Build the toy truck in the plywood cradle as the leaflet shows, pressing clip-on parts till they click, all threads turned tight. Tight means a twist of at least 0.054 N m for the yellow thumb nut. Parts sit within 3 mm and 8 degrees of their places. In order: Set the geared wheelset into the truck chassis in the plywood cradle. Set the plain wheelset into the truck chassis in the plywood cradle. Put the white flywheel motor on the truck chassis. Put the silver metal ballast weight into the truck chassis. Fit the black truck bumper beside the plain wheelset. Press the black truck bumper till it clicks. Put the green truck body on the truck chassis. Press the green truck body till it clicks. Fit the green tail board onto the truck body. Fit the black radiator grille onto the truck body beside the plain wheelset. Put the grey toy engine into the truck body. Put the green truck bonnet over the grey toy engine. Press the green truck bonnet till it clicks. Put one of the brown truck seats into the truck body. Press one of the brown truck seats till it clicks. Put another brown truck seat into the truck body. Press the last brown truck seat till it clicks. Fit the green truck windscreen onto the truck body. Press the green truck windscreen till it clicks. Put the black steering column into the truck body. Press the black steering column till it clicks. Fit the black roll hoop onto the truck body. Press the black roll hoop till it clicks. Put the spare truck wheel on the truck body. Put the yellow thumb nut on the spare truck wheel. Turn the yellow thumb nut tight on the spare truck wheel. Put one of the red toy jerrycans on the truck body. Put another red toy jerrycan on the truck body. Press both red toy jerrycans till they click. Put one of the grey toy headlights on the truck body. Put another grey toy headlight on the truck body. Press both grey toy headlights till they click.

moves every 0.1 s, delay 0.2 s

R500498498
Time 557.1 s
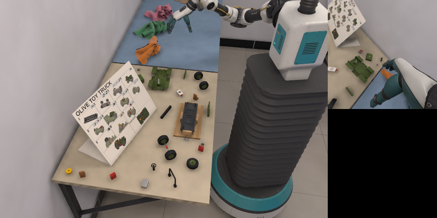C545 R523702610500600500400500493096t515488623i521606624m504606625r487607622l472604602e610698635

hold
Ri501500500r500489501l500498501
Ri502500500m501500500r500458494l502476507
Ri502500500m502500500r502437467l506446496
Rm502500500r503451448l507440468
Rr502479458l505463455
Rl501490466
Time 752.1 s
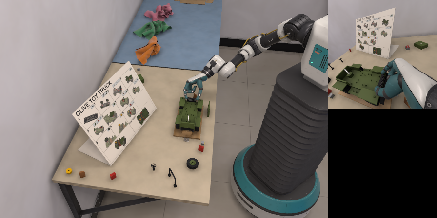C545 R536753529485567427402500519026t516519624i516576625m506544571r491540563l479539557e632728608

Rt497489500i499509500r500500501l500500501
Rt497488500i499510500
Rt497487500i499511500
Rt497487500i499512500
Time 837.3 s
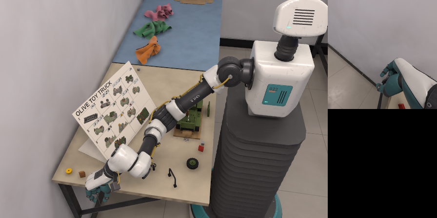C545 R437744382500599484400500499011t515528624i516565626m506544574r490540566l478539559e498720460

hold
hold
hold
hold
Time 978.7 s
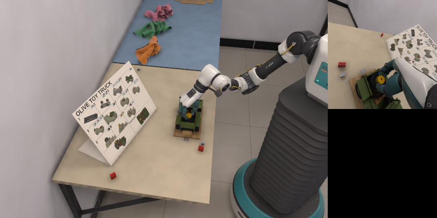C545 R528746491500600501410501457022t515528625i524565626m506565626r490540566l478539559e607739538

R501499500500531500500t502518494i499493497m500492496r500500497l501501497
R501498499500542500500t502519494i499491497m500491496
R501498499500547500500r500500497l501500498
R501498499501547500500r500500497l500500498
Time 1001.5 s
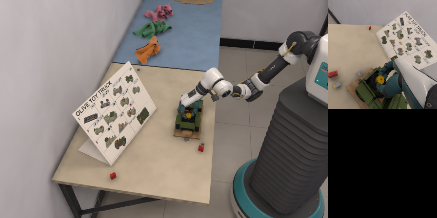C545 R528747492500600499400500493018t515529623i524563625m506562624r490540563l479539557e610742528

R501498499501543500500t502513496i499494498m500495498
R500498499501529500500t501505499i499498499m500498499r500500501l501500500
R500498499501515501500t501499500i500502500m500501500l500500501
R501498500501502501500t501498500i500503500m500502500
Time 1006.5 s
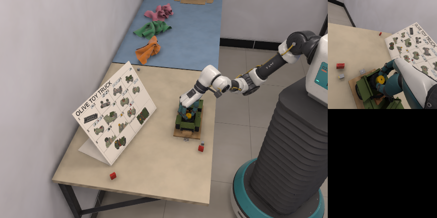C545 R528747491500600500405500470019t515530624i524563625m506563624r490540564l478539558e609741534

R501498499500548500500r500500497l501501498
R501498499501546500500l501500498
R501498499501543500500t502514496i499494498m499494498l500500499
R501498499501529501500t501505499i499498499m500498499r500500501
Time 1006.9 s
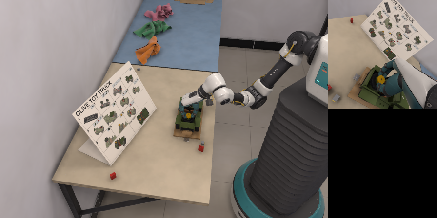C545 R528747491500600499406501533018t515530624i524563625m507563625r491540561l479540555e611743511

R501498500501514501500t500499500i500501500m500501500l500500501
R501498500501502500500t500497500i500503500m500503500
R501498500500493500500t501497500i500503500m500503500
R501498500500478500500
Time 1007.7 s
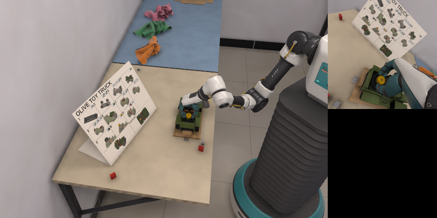C545 R528747491500600500403500524026t515526624i524566625m506567625r491540562l479540556e612743511

R502498499499456500500t500505500i500496500m500496500r499500503l500499502
R502498499499470500500t500505500
R502498499499487500500i500496500m500496500
R501498499499499500500t500503499i499500500m500499500
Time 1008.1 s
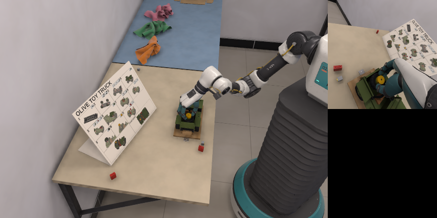C545 R528747491500600501408500460022t515528624i524565625m506565625r490540566l478539559e608739537

R501498499499508500500t501510497i499496499m500496498r500500498l501501498
R501498499500523500500t502518495i499493498m499493497r500500497
R501498499500538500500t502519494i499492497m499492497l501500497
R501498499500546500500t502519494i499491497m500491497r500500497l501500497
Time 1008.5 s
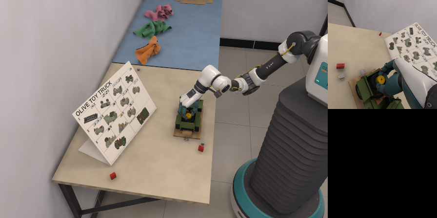C545 R528747491500600500406500465019t515529624i523564625m506564625r490540565l479539558e608739538

R500498499501548500500r500500497
R500498499501547500500r500500497l500500498
R501497499501543501500t501515496i499494499m499494498
R501497500501530501500t501505499i499498500m500498499r500500501l501500500
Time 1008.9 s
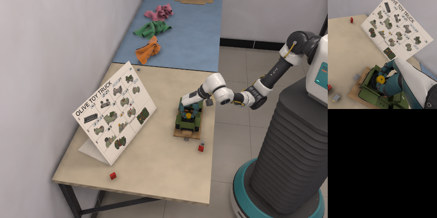C545 R528747491501600499406501533018t515530624i524563625m507563625r490540561l479540555e611742511

R501498500501514500500t500499500i500501500m500501500l500500501
R501498500500502500500t501497500i500503500m500503500
R501498500500493500500l500500501
R501498500500478500500
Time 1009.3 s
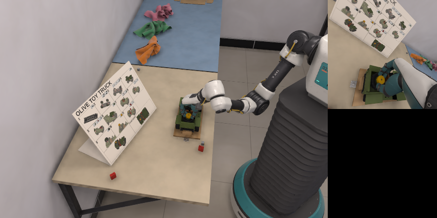C545 R528747491500600500417500556022t515528624i524565625m506565625r490540562l478539555e611741504

R501498500500463500500
R502498501500454500500t500499500m500501500r500500501l501500501
R502498500500452501500
R501498500500453501500
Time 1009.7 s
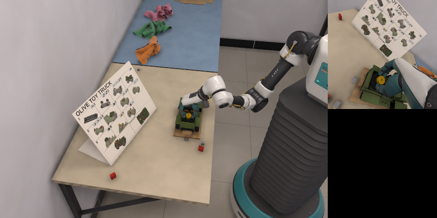C545 R528747491500600500401500516025t516527624i524566625m506567625r490540562l479539556e611743516

R502498499499456500500i500501500r500500502l500500501
R502498499499472500500m500501500l500500502
R502498499499488500500i500501500
Ri500501500r500500501
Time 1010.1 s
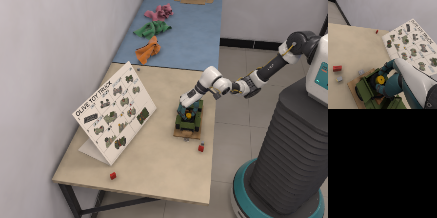C545 R528747491500600500408500461026t515526624i524567625m506568625r490540564l479539558e608739537

Rr500500501l500500501
R501498500
R501498500500499500500t500505500i500495500m500495500r500500501l500500501
R500498500
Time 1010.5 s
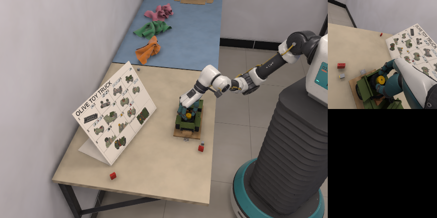C545 R528747491500600500409500459027t515526624i524568625m506568625r490540565l479539559e608739538

R500498500500500500500i500495500m500495500
R500498500500504500500t500504499i499499499m500499499
R501498500500515500500t500512497i499496499m500497498r500501498l501500498
R501498500500531500500t501519494i498493498m500494497r500500497
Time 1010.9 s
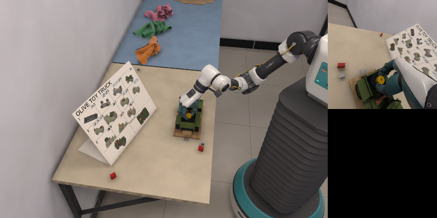C545 R528747491500600500409500459021t516528625i524563626m506564625r490540566l478539560e607739539

R501498499501542500500t501520493i499491497m500493497r500500497l501500497
R501498499501547500500t501519494i499490497m500491497r500500497
R501498499501547500500r500500497l500500498
R501498500501546500500r500500497l500500498
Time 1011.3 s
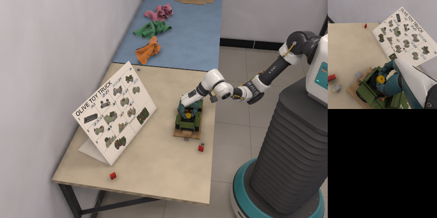C545 R528747491501600500400501502018t515531624i524563625m506564624r490540563l479539557e610743525

R501498500501537500500t501510498i499495499m500496499r500500499l500500499
R501498500501522500500t500501500i500501500m500501500r500500502l500500501
Rt500499500i500503500m500503500r500500502
R501498500500498500500t500498500i500504500m500504500
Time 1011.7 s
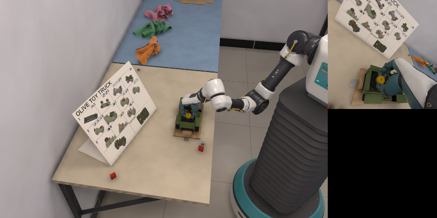C545 R528747491501600500416501555019t515529624i524563625m507563625r490540560l479539555e611741506

R501498500500486500500t501499499
R501499500500470500500m500501500
R501498500500458501500
R502498500500453501500
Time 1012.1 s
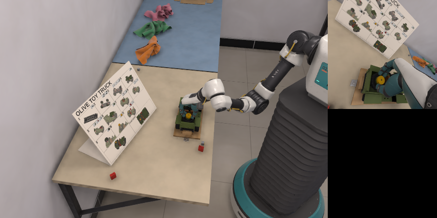C545 R527747491501600500408501540026t515527624i524567625m507567625r490540562l479539556e611742509

R502498500500453500500
R501498500500453500500t499501500
R501498499499462500500t499499500i499495500m500496500r500500504l500500504
R502498499499478500500
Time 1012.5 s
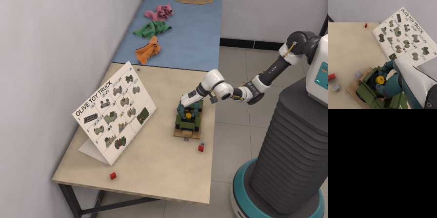C545 R527747491500600501401501485026t516526624i524567625m507567625r490540562l479539556e610743524

R502497499499493500500m500496500
R502498499499502500500t500504500m499500500
R502498499499515500500t501511498i499496498m499497498r500501498l500500498
R501499499500531500500r500500497l501500497
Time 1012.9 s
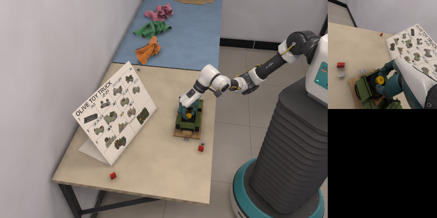C545 R527747491500600501409500459023t515525624i524563626m507563625r490540566l479539560e607739538

R501498499500543500500t502510498i499495499
R501498499500547500500t502511497i499493498m500497499r500500497l501501497
R501498499501547500500t503513497i499492498m500496499r500500497
R501498499501546500500t503515496i499492497m500495498l500500498
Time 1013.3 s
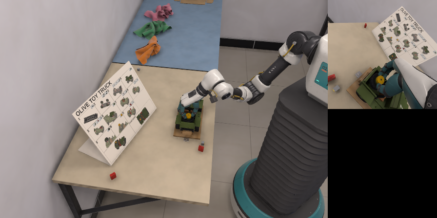C545 R528747491500600499400500502019t514529624i523563625m506562624r491540563l479539557e610743524

R501498499501537500500t502507498i499496499m500498499
R501498499501522500500t500499500i500501500m500501500r500500502l500500501
Rt500497500i500502500m500503500r500500502
R501498499500498500500i500503500
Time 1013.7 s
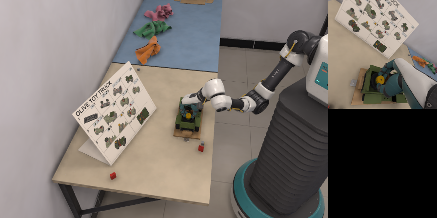C545 R528747491501600500416501555019t513528624i523563625m506562624r491540561l479540555e611741506

R501498500500486500500i500502500
R501498500500470500500t501500500
R501498500500458501500i500502500m500501500r500500501l500499501
R502498500500453501500m500502501r500500502l500500502
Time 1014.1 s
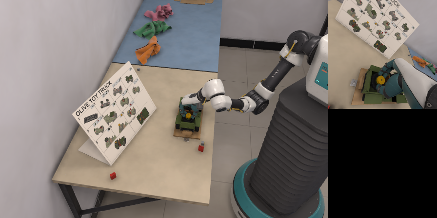C545 R527747491501600500409501540025t513526624i523566625m506565624r491540562l479540556e611742508

R502498500500452500500l500500502
R501497500499453500500
R501498500499462500500t501504500i500496500m501496500r499500502l500499502
R502498499499479500500
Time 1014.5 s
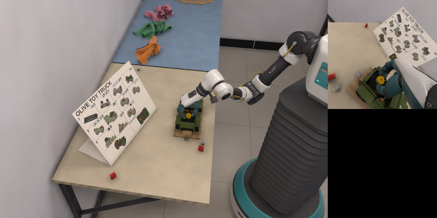C545 R527747491501600501401501484026t514526624i523568625m506567625r491540564l479540558e610743524

R502498498499494500500t501499500i500496500m500496500
R502498498499503500500t501502500i500499500m499500500
R501498499500515500500t501510498i500496499m500497499r500501498l500500498
R501498500500531500500t502518495i499493497m500493497r500500497l501500497
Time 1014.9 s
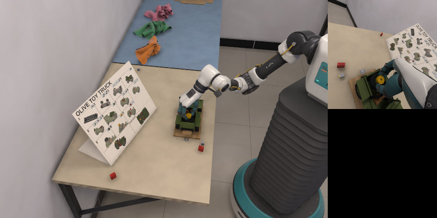C545 R528747491500600500408500460022t515526624i523564625m506563625r490540566l478539560e607739538

R501498499500542500500t502518494i499492497m500492496
R501498499500546500500t502519494i499491497m500491496r500500497l501501497
R500498499501547500500t502518495r500500497
R500498500501546500500r500500497l501500498
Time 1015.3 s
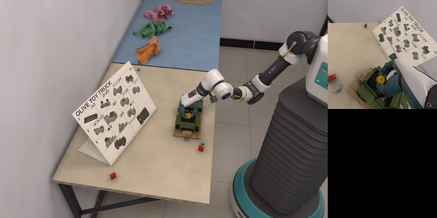C545 R528747491501600499400501510018t514530624i524563625m506563624r490540563l479539557e611743519

R501497499501538501500t502509498i499496499m499496499r500500499
R501497499501522501500t501500500i500501500m499500500r500500502l500500501
Rt501498500i500503500m500502500r500500502
R501498500500498500500i500503500m500502500
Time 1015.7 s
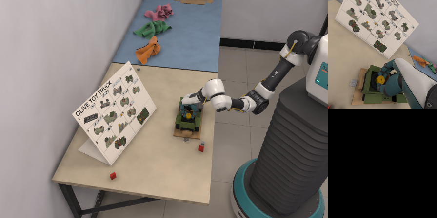C545 R528747491500600500417500556019t514529624i524563625m506563625r490540561l479539555e610741504

R501498500500485500500
R501498500501470500500
R501498500500458500500
R501498501500453500500
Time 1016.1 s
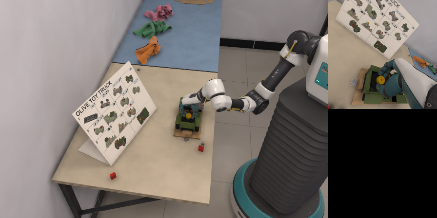C545 R527747491500600500411501546023t515527624i524566625m506565625r490540562l479540556e611741506

R501498501500453500500
R501498500499454500500t499500499
R502498499499464500500
R502497499499480500500
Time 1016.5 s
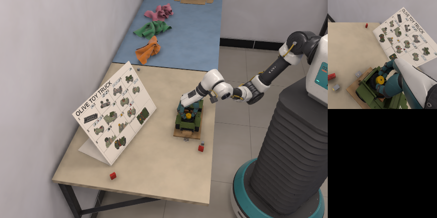C545 R527747491501600501401501484024t515526624i524566625m506565625r490540562l479540556e610742524

hold
R502498499
hold
Rt501502501i500497500m500496500r500501504l500499504
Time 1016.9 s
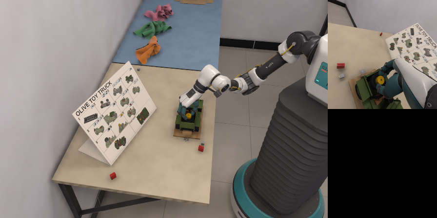C545 R528746491501600500408501460024t514526623i524566625m506565625r490540562l479540556e607739538

R501499501500499501500
R501500500t501502501
R501500500500501501500i499501500m500499500
R501499500500508500500t501507498i499498499m500497498r500500498l500501498
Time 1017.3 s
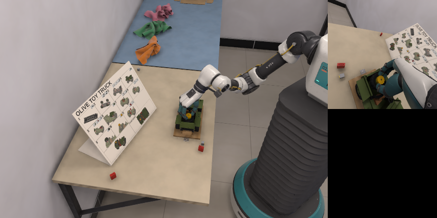C545 R528747491500600500409500459021t515528624i524564625m506563625r490540566l479539560e608739539

R501499500500523500500t501514496i499494499m500494498r500500497l501500497
R501498499500537500500t501516495i499492498m500492497r500500497l501501497
R501498499500545500500t501516495r500500497l501501497
R501498499500548500500t501517495r500500497
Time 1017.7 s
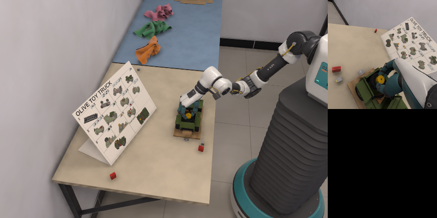C545 R528747492500600500401500486018t515529624i524563625m506562625r490540563l479539557e610742528

R501498499501547500500i499493498r500500497l500500498
R501498499501543500500t501513496i499495498m500494497
R501498499501529500500t501504499i500498499m500498499r500500501l500500501
R501498499501514501500t501499500i500501500m500501500
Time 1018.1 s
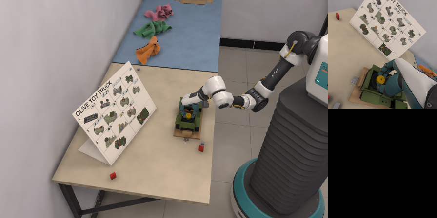C545 R528747491500600499409500541018t514530624i524563625m506562625r490540560l479540555e612743511

R501498500501502501500t501497500i500503500m500503500
R501498500500493500500
R501498500500477500500i500502500
R501498500500463500500m500503500r500500501l500500501
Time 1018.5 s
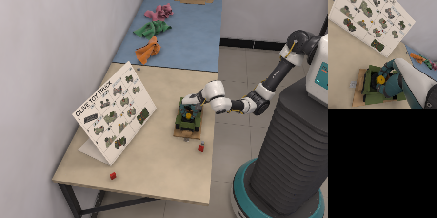C545 R528747491500600500416500555024t514527624i524565624m506565625r490540562l479540556e611741505

R501498501500455500500i500502500r500500502l500500502
R501498500500453500500i500502501l500499502
R501498500500452500500r500500502
R502498499499456500500t500504501i500497501m500496501r500500503l500499502
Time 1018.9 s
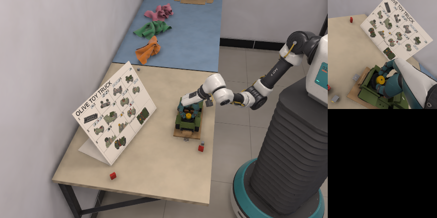C545 R527747491500600500400500509026t515526624i524567625m506568625r490540563l478540557e612743516

R502498500499470500500t500499501i500495500
R502498499499487500500i500494500m500495500
R502498499499499500500t500506499i499497499m500498499
R502498499499507500500t501514497i499494498m500496498r500500497l501501498
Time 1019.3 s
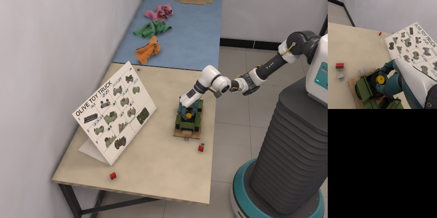C545 R528747492500600501408500460023t515527625i524565626m506564626r490540566l478539559e608739537

R501498500500523500500t502519494i499492497m500493497
R500498499500538500500t502517495r500500497l501501497
R501498499500546500500t502518495i498490497m499492497r500500497
R501498499501547500500t502519494m499492496l500500498
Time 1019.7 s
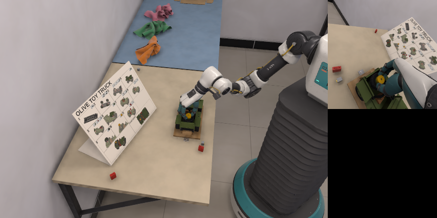C545 R528747492500600500402500478018t515530624i524563625m506563625r490540564l479540558e609741534

R501498499501546500500r500500497l500500498
R501498499501542500500t502514496i499493498m500494498
R501497500501530501500t501505499i500498500m500498500r500500501l500500501
R501498500501515500500t500499500i500501500m500501500
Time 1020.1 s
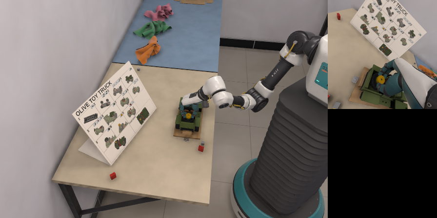C545 R528747491500600499409501541018t514530624i524563625m506562624r491540560l479540555e612743511

R501498500501502500500t500497500i500503500m500503500
R501498500501493500500t500497500i500504500m500504500
R501498500500477500500i500503500
R501498500500463500500t501499500
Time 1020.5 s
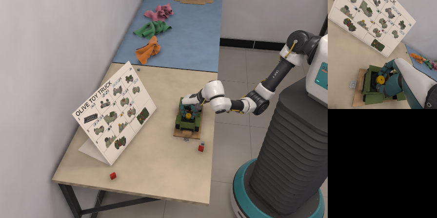C545 R528747491500600500416500555024t514527624i524566625m506566625r491540562l479540556e611741505

R501498500500455500500r500500501l500500501
R501498500500453501500r500500502
R502498500499453500500m500501500l500500502
R502498500499456500500t500505500i500495500m501495500r499500503l500499503
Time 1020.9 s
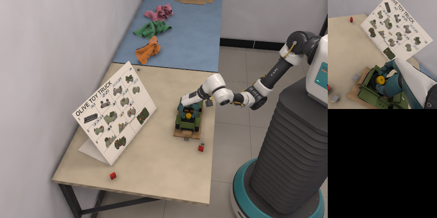C545 R527747491500600501400500509027t515526624i524567625m506567625r491540563l479540556e612743515

R502498499499470500500m501495500
R502498499499485500500t500502500i500495500m500495500
R502498499499499500500t500505499i499498499m500500499
R501498499500508500500t501512497i499495498m500497498r500500498l501500498
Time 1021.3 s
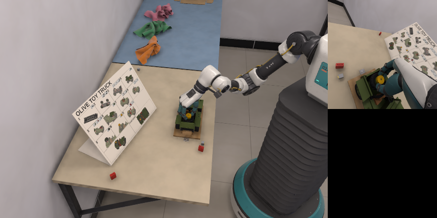C545 R528747491500600500409500459021t515528625i524564626m506563625r490540566l478539560e608739539

R501498499500523500500t502519494i498492497m500493497r500500497
R501498499500537500500t503519494i499491497m499492497l501501497
R501498499500546500500t503520494i499490497m499491497r500500497
R501498499501548500500r500500497l501501498
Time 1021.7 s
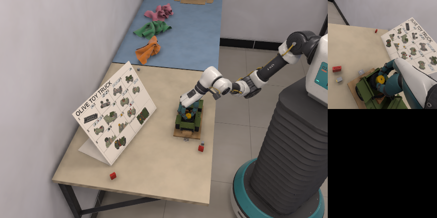C545 R528747491500600500402500478019t514530624i524564625m506563625r490540564l479539558e609741534

R501498499501547500500m500492497l500500498
R501498499501543501500t502515496i498493498m500494498
R500497499501529501500t501505499i499498499m500498499r500500501l500500501
R501498499501514500500t500499500i500501500m500501500
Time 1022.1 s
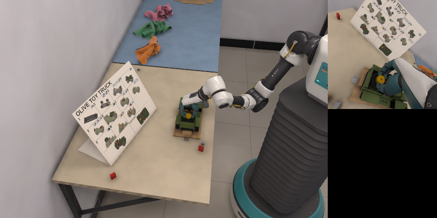C545 R528747491500600500412500547018t514530624i524563625m506562625r490540561l479540555e611742507

R501498500500502500500t500497500i501503500m500503500
R501498500500494500500t501497500i500503500m500503500
R501498500500478500500i500502500
R501498500500463500500
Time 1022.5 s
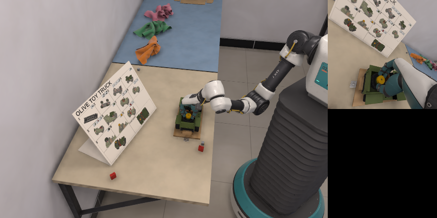C545 R528747491500600500417500556023t514527624i524565625m506565625r490540562l478540556e611741504

R501498501500455501500m500501500
R501498501500453501500i500501500r500500501l500500501
R502498500500453500500
R502498499500456500500
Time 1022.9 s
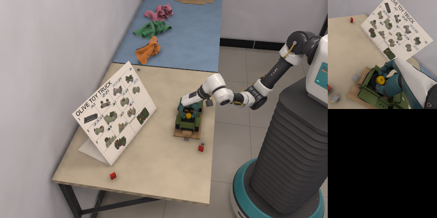C545 R527747491500600500400500509026t515526625i524567625m506567625r490540562l478540556e612743516

R502498499499472500500
hold
R502498499499498500500
hold
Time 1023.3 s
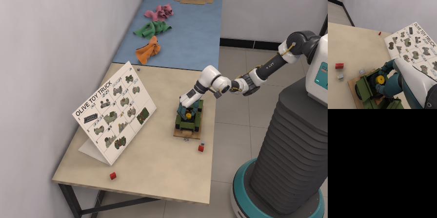C545 R528747491500600500408500461027t515526625i524568625m506567625r490540563l478540557e608739538

Rr500500501
R501498500500499500500t500506500i499496500m501496500r500500503l501499503
R500498500500498500500
R500498499500499500500t500505500i500496500m500496500
